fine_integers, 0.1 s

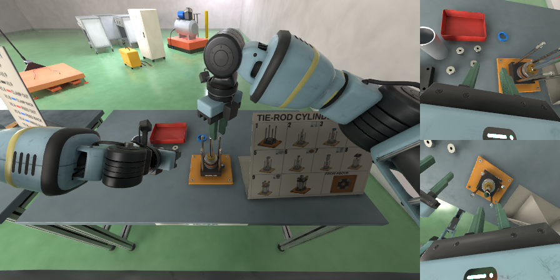R 501 -21 224, 2 3 -100, 68 -73 -1, 26. L 500 137 129, 71 -15 -69, -21 -98 0, 45. Base. Head 0 45. Camera 191 0 503, 71 0 -71, 0 -100 0
50136,-2139,22364,-29018,-11493,-440,2561,49972,13678,12926,27957,-2893,12077,4527,0,0,0,45,7860

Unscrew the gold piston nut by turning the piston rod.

51352,-104,22165,-28172,-13805,-11,2561,47325,9266,12955,24128,-7547,13116,4527,8,-13,-1,48,7861
